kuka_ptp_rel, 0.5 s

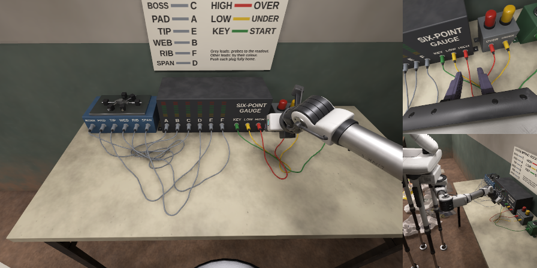R joints 74 103 -88 121 -102 49 36, 783 -42 934, 63 22 -75, 34 -94 2, 33. Torso joints 561. Base. Head 20 44. Camera 248 28 1357, 68 24 -69, 34 -94 0

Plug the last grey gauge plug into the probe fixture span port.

PTP_REL {A1 1.85, A2 -0.95, A3 0.25, A4 -4.09, A5 4.39, A6 -0.64, A7 -7.90}
